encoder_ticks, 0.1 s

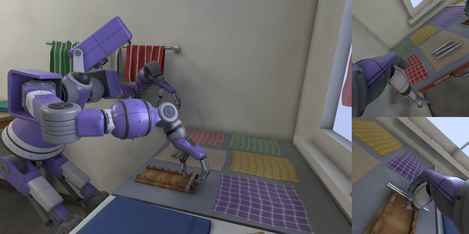R joints 120 40 -84 90 -125 69 -125, 666 -155 815, 0 0 -100, 100 -1 0, 32, tips 14 24 125, 21 70 125, 4 70 125, -13 71 121. L joints 49 78 23 134 81 -96 39, 415 328 953, 0 0 -100, -100 0 0, 96, tips 15 12 123, 21 -106 124, 4 -106 125, -13 -107 122. Torso joints 261. Base. Camera 778 -838 1157, -25 94 -21, 96 27 6
3414,2500,1092,3068,630,2829,629,32,14,24,125,21,70,125,4,70,125,-13,71,121,2602,2941,2308,3571,2968,961,2489,96,15,12,123,21,-106,124,4,-106,125,-13,-107,122,261,0,0,2048

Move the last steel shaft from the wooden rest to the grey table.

3407,2502,1089,3067,624,2821,631,31,14,23,125,21,70,125,4,70,125,-13,71,121,2602,2941,2308,3571,2968,960,2489,96,15,12,123,21,-106,124,4,-106,125,-13,-107,122,261,0,0,2048
